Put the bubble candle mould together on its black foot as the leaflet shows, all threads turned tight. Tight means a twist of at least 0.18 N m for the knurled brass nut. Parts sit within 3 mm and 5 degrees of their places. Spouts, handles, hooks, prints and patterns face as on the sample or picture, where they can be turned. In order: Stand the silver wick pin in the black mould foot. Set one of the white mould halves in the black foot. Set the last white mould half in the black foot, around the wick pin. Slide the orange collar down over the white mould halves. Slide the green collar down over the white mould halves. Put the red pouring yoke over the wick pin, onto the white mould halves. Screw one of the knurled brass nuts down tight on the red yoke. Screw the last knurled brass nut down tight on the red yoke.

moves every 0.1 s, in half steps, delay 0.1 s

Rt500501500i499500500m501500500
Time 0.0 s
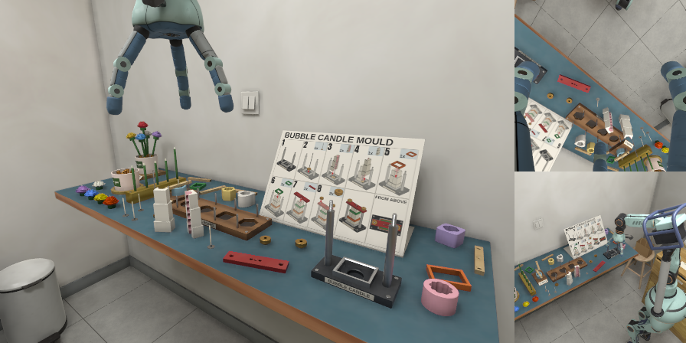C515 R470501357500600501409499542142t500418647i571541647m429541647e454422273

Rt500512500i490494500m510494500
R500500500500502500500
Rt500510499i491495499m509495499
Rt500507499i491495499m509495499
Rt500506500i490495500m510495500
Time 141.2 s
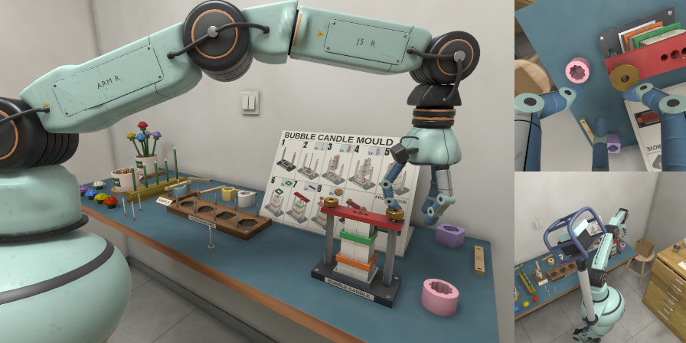C515 R572550369500600501493499600045t500471646i527520646m475515646e485480375

R470502468i501495500
R458502489i506497502
R459502511i509498503
R471502526i510501504
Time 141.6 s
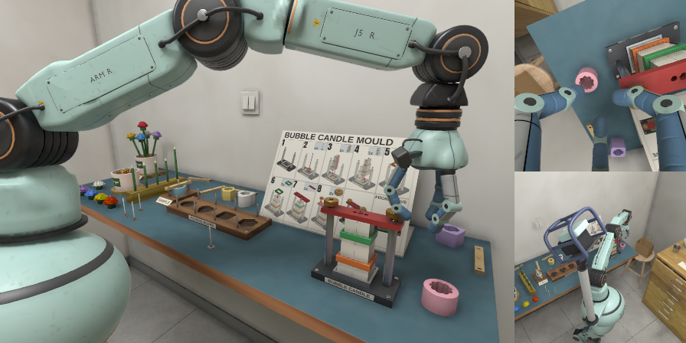C515 R567550363501600501493499600039t500471646i521510643m474515646e481470374

R484502534i509504504
R498502534i506504502
R514500530i504504501
R527500519i499504500
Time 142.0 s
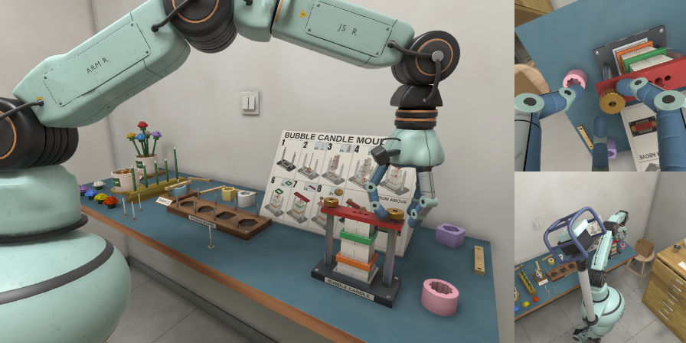C515 R564550369501600500493500600046t500471646i532513647m474515646e480469377

R535500504i497502499
R537502487i494501499
R533502476i492499499
R517502462i491495498
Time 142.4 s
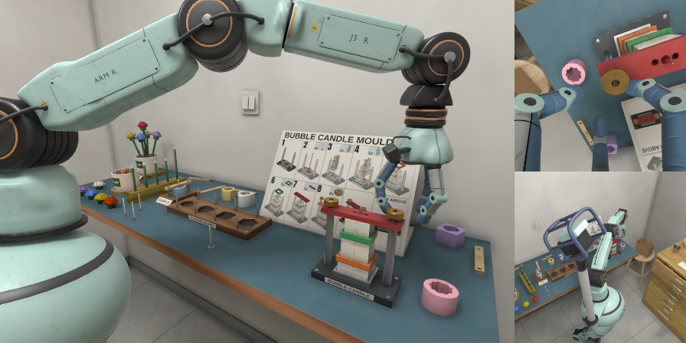C515 R571550370500600501493499600049t500471646i533522648m474515646e485480375

R498502454i492492498
R475500463i497488499
R459502479i505488501
R456504504i511494503
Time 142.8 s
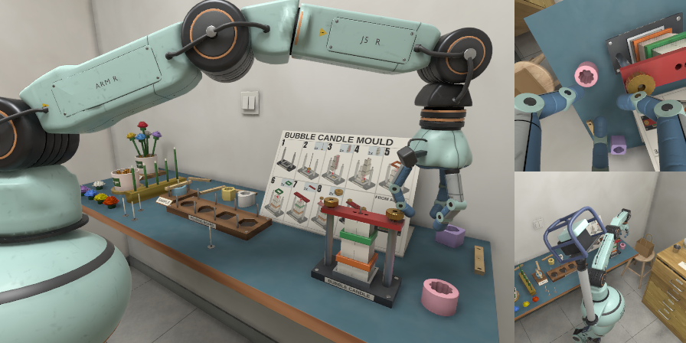C515 R571550364501600501493499600039t500471646i515518643m474515646e484478372

R464504521i514501504
R480502531i512506504
R494502535i510506503
R510500531i507505502
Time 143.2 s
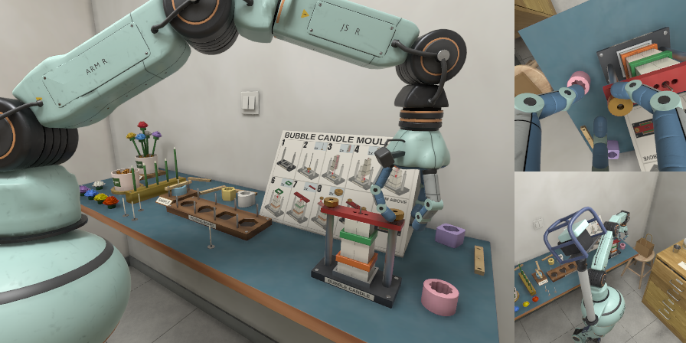C515 R564551366501600501493499600042t500471646i527508646m474515646e479468375

R523500523i503504501
R534502510i500503500
R536502495i495505499
R533502478i493501499
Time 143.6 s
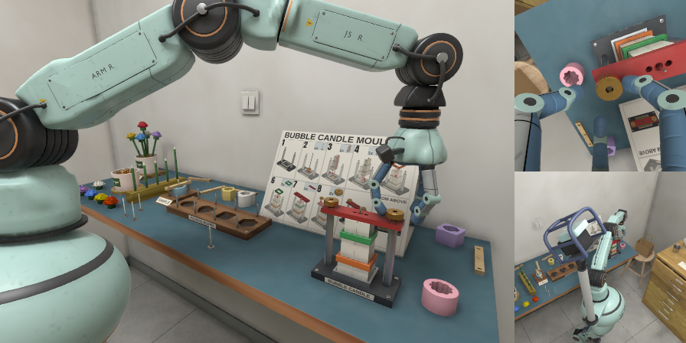C515 R568551371501600500492500600050t500471646i538515648m474515646e482473377

R526502463i490498498
R502502455i491493498
R479502458i493489498
R462502473i500486500
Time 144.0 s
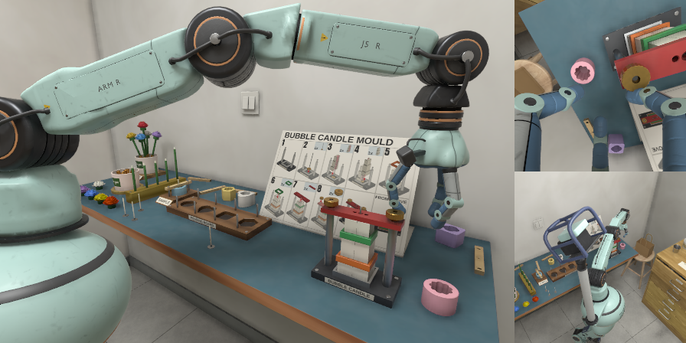C515 R572551365501600501493499600045t500471646i519526645m474515646e485479373

R457504493i510489502
R462504517i514497504
R472504530i514503505
R488502536i512506504
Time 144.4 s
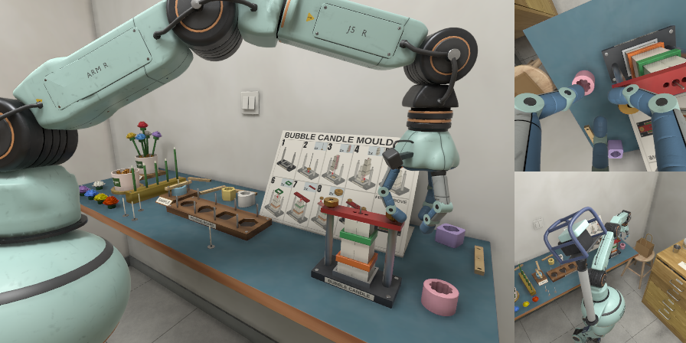C515 R565551364501600501493499600038t500471646i521507643m474515646e480470374

R505502536i509507503
R519502526i505506501
R532502512i501504500
R536502495i496502499
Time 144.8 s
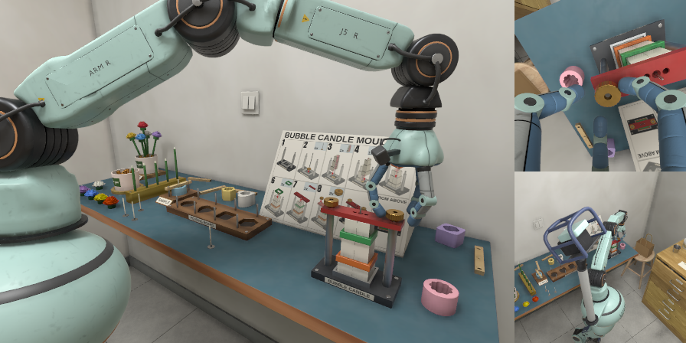C515 R566551371501600500492500600049t500471646i536514648m474515646e482472377

R536500483i492500499
R526502466i488498498
R510502454i489493498
R485502458i490491498
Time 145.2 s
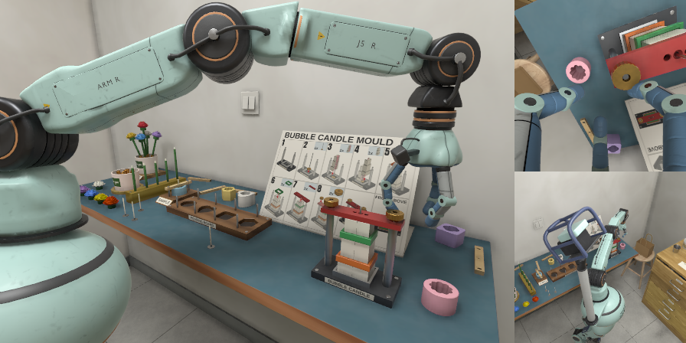C515 R572551369501600501493499600050t500471646i531525647m474515646e486481375

R464502470i498490499
R455502492i506493502
R459504511i511498504
R471504528i515501505
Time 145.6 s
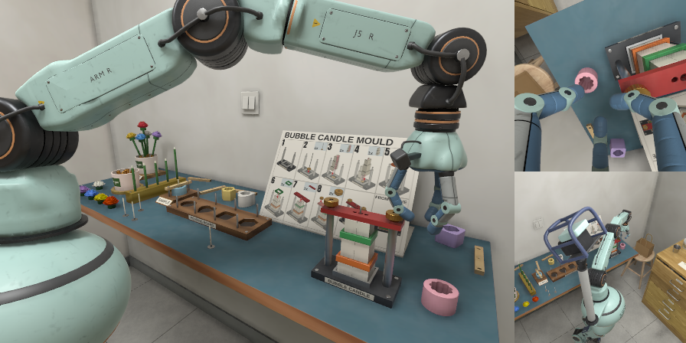C515 R567551362501600501493499600035t500471646i514511642m474515646e482473373

R482504536i514506505
R501502538i512507503
R512500531i506509502
R496502515i501508500
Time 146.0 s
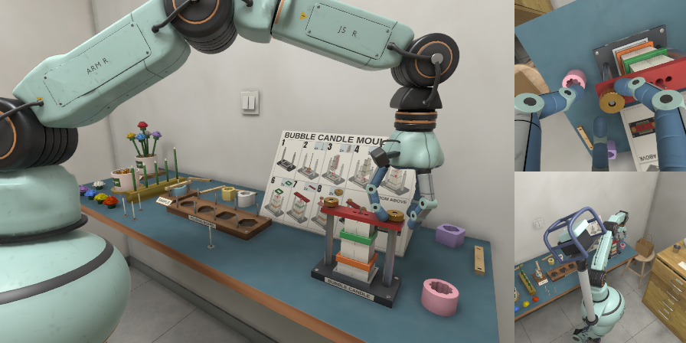C515 R564551369501600500492500600046t500471646i532510647m474515646e479468377

R474502499i496504500
R473500495i494501499
R488500498i494498499
hold
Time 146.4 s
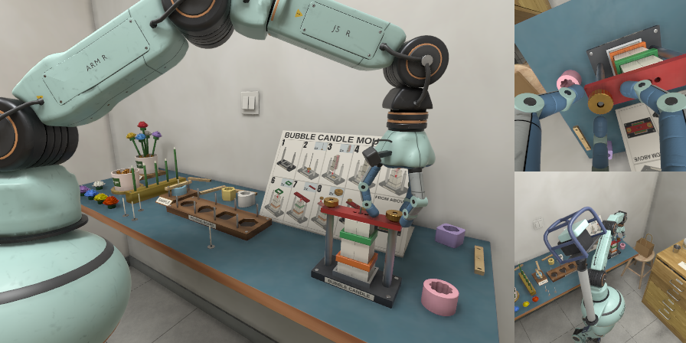C515 R561551370501600501493500600046t500471646i530517647m474515646e477465378

hold
hold
R500498500500502500500t500504500i496498500m504498500
R502498500500504500500
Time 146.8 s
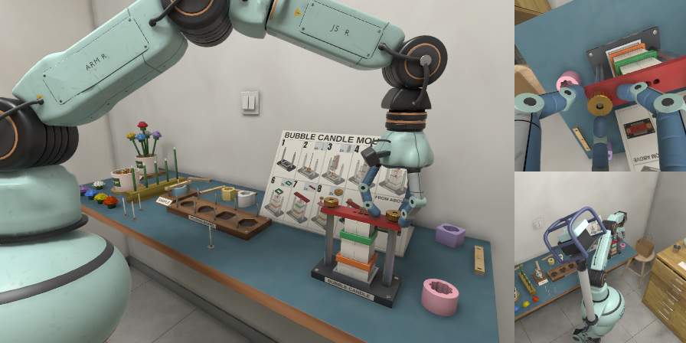C515 R561551370501600501493500600043t500471646i526515646m474515646e477464378

R502500500500504500500t500504500i496498500m504497500
R500500498t500504500i496498500m504497500
R500498498500502500500t500504500i496498500m504497500
R500498500500506500500t500504500i496497500m504498500
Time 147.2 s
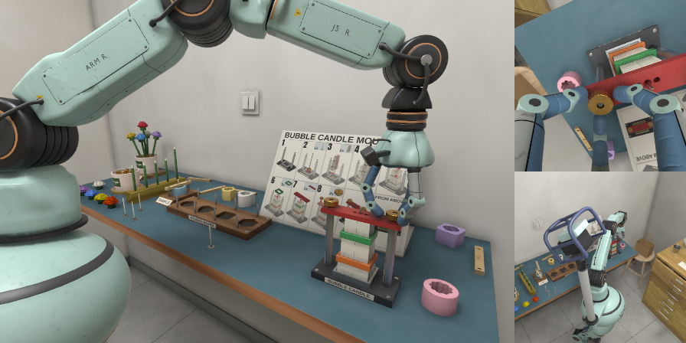C515 R561551370501600500495500600033t500476646i522513647m479512647e477465378

R500500500500522500500t500504500i496497500m504498500
R500502500500540500500t500504500i496497500m501500500
R500500500500566500500t500502499i496498498m504497498
R500500500500584500500t500507496i489495494m511492494
